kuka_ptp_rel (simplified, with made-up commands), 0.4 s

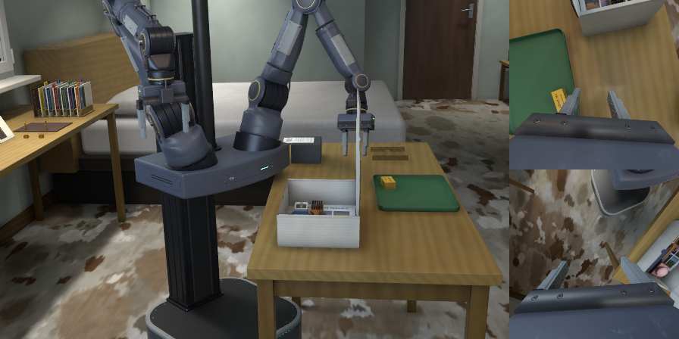R joints 22 -15 1 113 -19 75 0, 269 -371 294, 0 0 -100, 30 96 0, 100. L joints -13 20 -43 124 37 34 53, 378 269 118, 23 -34 -91, -92 -40 -8, 51. Torso joints 479. Base. Camera 1513 -1222 643, -70 65 -30, 69 72 -4

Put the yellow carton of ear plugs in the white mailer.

L: PTP_REL {A1 11.72, A2 6.00, A3 1.91, A4 -9.22, A5 11.27, A6 5.45, A7 0.51}
